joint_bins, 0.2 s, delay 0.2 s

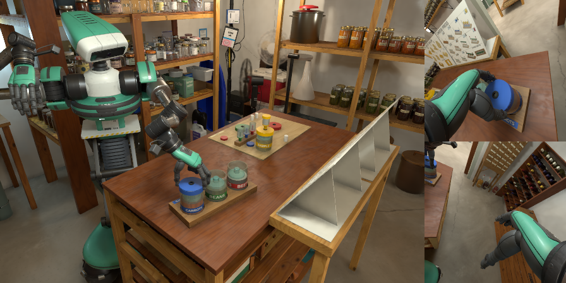R joints 99 64 -47 127 -93 109 -122, 375 -211 359, 0 0 -100, 100 0 0, 96, tips 15 -12 123, 21 106 124, 4 106 125, -13 107 122, -28 104 102. L joints 75 15 -44 54 11 -103 79, 671 255 130, 1 -1 -100, -42 -91 1, 77, tips 15 -2 125, 24 -94 126, 6 -95 125, -10 -43 56, -22 -41 51. Torso joints 285. Base. Camera 1440 76 686, -85 28 -45, 31 95 0

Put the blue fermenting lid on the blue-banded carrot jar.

128 127 128 127 127 128 128 255 128 128 128 128 128 128 128 128 128 128 128 128 128 128 128 126 128 128 126 127 131 129 166 128 128 128 128 128 128 128 128 128 128 128 128 128 128 128 128 128 128 128
